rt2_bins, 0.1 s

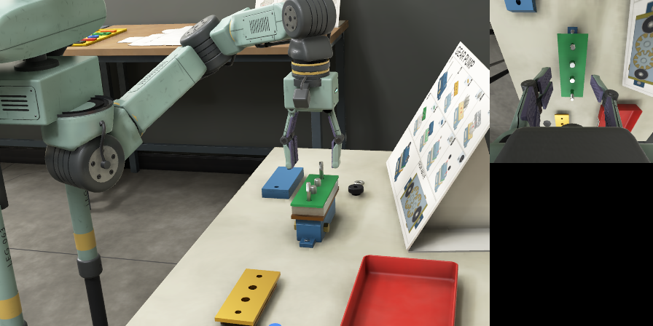R 647 61 993, -1 0 -100, 100 0 -1, 66. Base. Camera 920 -1076 1406, -31 89 -34, 95 31 -7

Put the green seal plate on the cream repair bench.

0 128 128 123 128 128 128 115 128 128 128
